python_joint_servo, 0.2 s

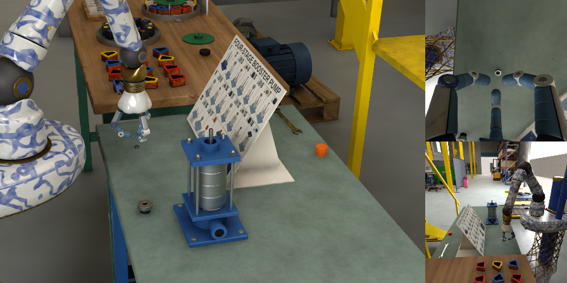R joints -20 38 0 120 1 22 46, 424 132 35, -1 0 -100, 89 -45 -1, 24, tips 0 -20 132, 17 10 133, -17 10 133. Torso joints 570. Base. Camera -295 -1477 958, 46 76 -47, 86 -51 2
arm.servo_j([-0.342, 0.661, 0.002, 2.102, 0.012, 0.388, 0.795])
arm.gripper.move(0.024)
arm.move_thumb(0.000, -0.020, 0.132)
arm.move_index(0.017, 0.010, 0.133)
arm.move_middle(-0.017, 0.010, 0.133)
torso.move(0.570)
base.move(0.000, 0.000, 0.000)

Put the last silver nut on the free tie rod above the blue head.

arm.servo_j([-0.368, 0.672, -0.024, 2.102, 0.048, 0.369, 0.863])
